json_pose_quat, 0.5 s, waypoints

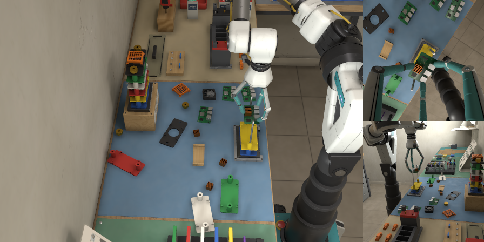R 265 -134 176, 0 0 -100, -100 1 0, 57, tips 0 -32 198, 33 17 199, -32 17 199. Base. Camera 435 868 1283, 5 -65 -76, -100 -4 -2
{"arm": {"position": [0.265, -0.134, 0.176], "rotation": [0.001, 0.704, -0.711, 0.000], "gripper": 0.057, "thumb": [0.000, -0.032, 0.198], "index": [0.033, 0.017, 0.199], "middle": [-0.032, 0.017, 0.199]}, "base": [0.000, 0.000, 0.000]}

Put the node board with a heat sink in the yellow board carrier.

{"arm": {"position": [0.264, -0.134, 0.103], "rotation": [0.000, 0.704, -0.711, -0.001], "gripper": 0.042, "thumb": [0.000, -0.029, 0.197], "index": [0.020, 0.014, 0.197], "middle": [-0.019, 0.014, 0.196]}}
